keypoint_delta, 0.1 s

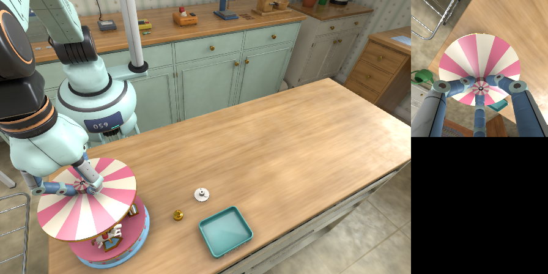R -211 342 210, 2 100 2, 79 -3 61, 23, tips 0 -17 146, 17 11 146, -18 11 146. Base. Camera 548, 2 71 70, 100 -3 0

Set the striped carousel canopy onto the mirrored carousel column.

R500509500512500509488500491t501514494i482491491m519492491 B500500500
